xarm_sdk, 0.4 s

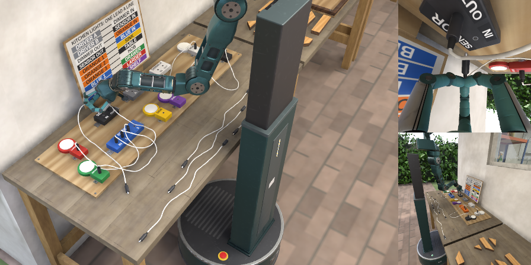R 537 292 94, 54 55 -63, -52 81 26, 0, tips 0 -8 136, 5 3 137, -6 3 137. Base. Camera -612 1171 1346, 40 -58 -71, -82 -57 1
arm.set_servo_cartesian([536.9, 292.4, 94.4, 157.6, 46.7, -164.1])
arm.set_gripper_position(0)
arm.move_thumb(0.0, -7.6, 135.9)
arm.move_index(4.8, 2.8, 136.6)
arm.move_middle(-5.6, 3.2, 136.9)
base.move(0.0, 0.0, 0.0)

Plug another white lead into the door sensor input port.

arm.set_servo_cartesian([535.1, 292.1, 91.3, 157.7, 47.0, -164.2])
arm.set_gripper_position(170)
arm.move_thumb(0.0, 15.5, 113.2)
arm.move_index(-23.9, -14.1, 99.4)
arm.move_middle(23.2, -13.7, 99.1)
base.move(0.1, 0.0, 0.0)
